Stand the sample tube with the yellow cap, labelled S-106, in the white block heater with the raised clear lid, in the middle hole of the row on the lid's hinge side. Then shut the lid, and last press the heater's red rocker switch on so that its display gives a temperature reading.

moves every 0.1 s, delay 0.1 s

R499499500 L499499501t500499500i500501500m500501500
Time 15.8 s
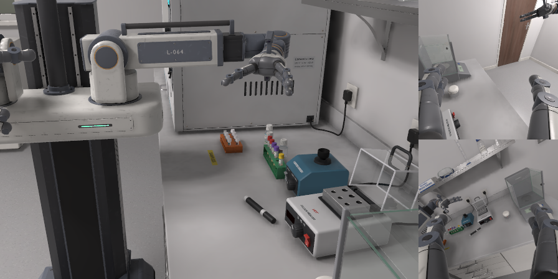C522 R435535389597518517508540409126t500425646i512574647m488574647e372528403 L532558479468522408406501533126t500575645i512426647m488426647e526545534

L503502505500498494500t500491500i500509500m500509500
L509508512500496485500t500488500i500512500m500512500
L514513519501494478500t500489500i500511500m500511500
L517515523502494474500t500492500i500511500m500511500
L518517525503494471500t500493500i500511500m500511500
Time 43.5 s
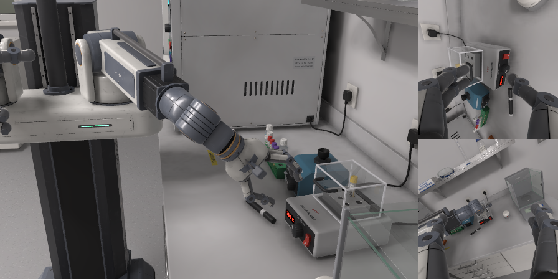C522 R435535389597518517508540409126t500425646i512574647m488574647e372528404 L542602438572567520435574482059t500539646i512463647m488462647e486558448

hold
hold
hold
hold
hold
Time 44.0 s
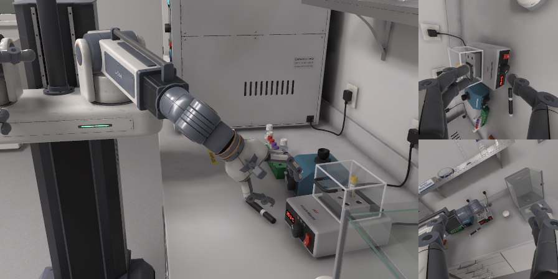C522 R435535389597518517508540409126t500425646i512574647m488574647e372528403 L542602438572567520435574482059t500539646i512463647m488462647e486558448

done
